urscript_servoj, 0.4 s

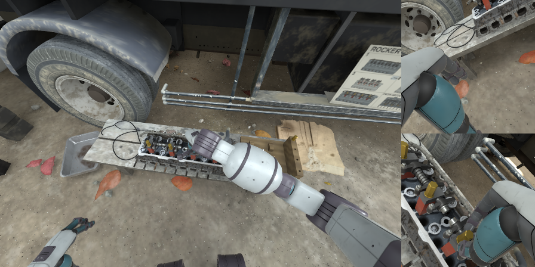R joints 58 29 -52 116 9 -78 45, 631 -10 518, 0 -1 -100, 97 23 0, 7, tips 24 40 152, 25 79 154, 9 56 87. L joints -28 31 25 135 30 -37 10, 282 423 493, 0 0 -100, -100 0 0, 119, tips 21 13 152, 30 -130 154, 6 -130 154. Torso joints 253. Base. Head -6 55. Camera 257 -7 1188, 57 -6 -82, -10 -100 0
servoj([1.0200, 0.5038, -0.9082, 2.0273, 0.1491, -1.3569, 0.7884]) # right
rq_move(241) # right
set_thumb([0.024, 0.040, 0.152]) # right
set_index([0.025, 0.079, 0.154]) # right
set_middle([0.009, 0.056, 0.087]) # right
servoj([-0.4950, 0.5363, 0.4327, 2.3546, 0.5288, -0.6502, 0.1749]) # left
rq_move(0) # left
set_thumb([0.021, 0.013, 0.152]) # left
set_index([0.030, -0.130, 0.154]) # left
set_middle([0.006, -0.130, 0.154]) # left
set_torso([0.253])
set_base([0.000, 0.000, 0.0000])
set_head([-0.1000, 0.9648])

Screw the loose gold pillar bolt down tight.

rq_move(255) # right
set_thumb([0.012, 0.052, 0.152]) # right
set_index([0.037, 0.068, 0.153]) # right
set_base([0.000, 0.000, -0.0001])
